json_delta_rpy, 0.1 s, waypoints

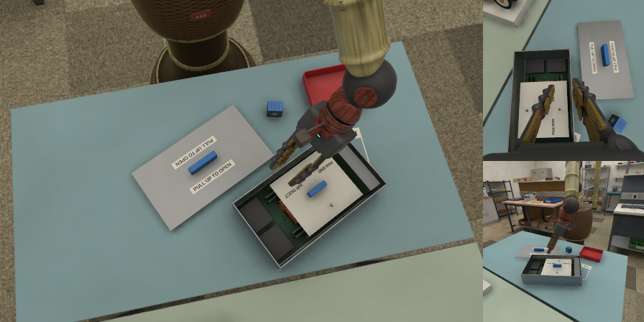R 701 80 138, 16 -42 -89, -94 -35 -1, 41. Camera 873 -80 914, -27 8 -96, 28 96 1

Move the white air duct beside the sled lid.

{"arm": {"position": {"x": 38.7, "y": 61.8, "z": 0.0}, "rotation": {"roll": 1.7, "pitch": 0.4, "yaw": -0.2}}}
